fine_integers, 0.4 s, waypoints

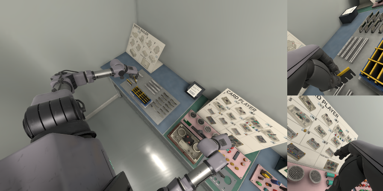R 619 -189 138, 34 -19 -92, 88 -27 38, 96, tips 15 -12 123, 26 105 124, 5 106 125, -16 106 122, -40 102 103. L 413 534 117, 6 -1 -100, -97 25 -6, 0, tips 15 -40 124, 21 -53 125, 5 -52 124, -12 -41 57, -27 -38 53. Base. Camera 193 51 869, 23 36 -90, 84 -55 0
61922,-18942,13834,22349,16302,2384,9600,1502,-1205,12306,2592,10542,12444,500,10633,12532,-1610,10618,12174,-3972,10202,10318,41332,53352,11713,-18989,24479,-616,0,1486,-3986,12358,2092,-5281,12516,500,-5228,12426,-1157,-4092,5706,-2734,-3843,5318,0,0,0

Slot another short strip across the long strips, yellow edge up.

61926,-18957,13845,22349,16303,2385,9600,1499,-1201,12307,2591,10539,12445,500,10631,12533,-1610,10615,12175,-3972,10200,10320,43336,45275,13896,-11147,29071,-760,0,1717,-5804,11625,1995,-4122,12033,500,-4548,12107,-1145,-4114,5657,-2734,-3942,5118,10,15,2
